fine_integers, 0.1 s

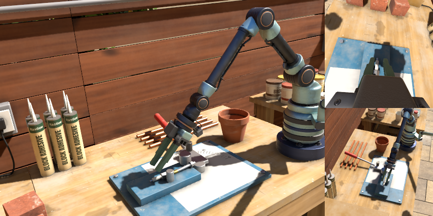R 466 329 85, 54 38 -75, 69 -71 14, 22. Camera 218 1070 561, 26 -90 -35, -97 -25 -8
46635,32908,8526,-25777,-11365,-10379,2224

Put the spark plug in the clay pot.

46714,33026,8153,-25756,-11401,-10389,2223
